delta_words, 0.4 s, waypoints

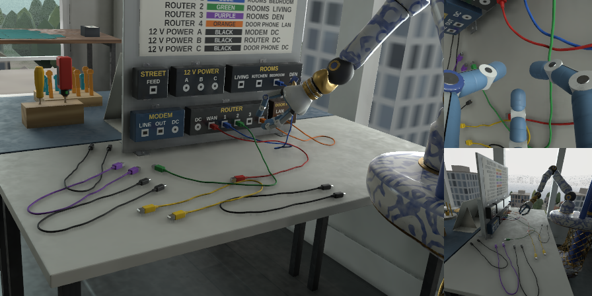R 152 381 1413, -72 66 23, 63 76 -19, 30, tips 0 -23 146, 20 11 147, -20 12 147. Base. Camera 1315, 2 32 95, 100 -7 0

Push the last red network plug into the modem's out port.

R left 24 down 13 near 64 ccw 25 tipright 1 close 1t500500500i500500500m500500500 B500500500
